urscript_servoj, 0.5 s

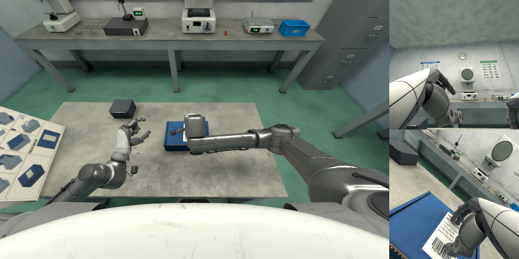R joints 46 25 -78 119 10 -96 88, 512 26 95, 4 -1 -100, 99 11 4, 52, tips 13 17 134, 26 85 136, 7 85 135, -11 44 71. L joints -20 49 -19 144 128 31 -66, 459 222 201, 78 -47 -41, -58 -30 -75, 27, tips 14 -21 134, 17 -81 136, 7 -47 80, -11 -43 71. Torso joints 790. Base. Head 0 56. Camera 125 2 676, 56 0 -83, 0 -100 0
servoj([0.8108, 0.4397, -1.3645, 2.0806, 0.1697, -1.6700, 1.5280]) # right
rq_move(128) # right
set_thumb([0.013, 0.017, 0.134]) # right
set_index([0.026, 0.085, 0.136]) # right
set_middle([0.007, 0.085, 0.135]) # right
set_ring([-0.011, 0.044, 0.071]) # right
servoj([-0.3500, 0.8499, -0.3309, 2.5140, 2.2395, 0.5443, -1.1600]) # left
rq_move(189) # left
set_thumb([0.014, -0.021, 0.134]) # left
set_index([0.017, -0.081, 0.136]) # left
set_middle([0.007, -0.047, 0.080]) # left
set_ring([-0.011, -0.043, 0.071]) # left
set_torso([0.790])
set_base([0.000, 0.000, 0.0000])
set_head([0.0006, 0.9776])

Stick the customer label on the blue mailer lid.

servoj([0.7938, 0.4374, -1.3778, 2.0534, 0.1476, -1.6396, 1.5297]) # right
rq_move(45) # right
set_thumb([0.010, -0.004, 0.133]) # right
set_index([0.025, 0.099, 0.136]) # right
set_middle([0.007, 0.100, 0.135]) # right
servoj([-0.3473, 0.8506, -0.3307, 2.5113, 2.2418, 0.5440, -1.1590]) # left
rq_move(188) # left
set_thumb([0.013, -0.021, 0.134]) # left
set_middle([0.006, -0.047, 0.079]) # left
set_base([0.000, 0.000, 0.0001])
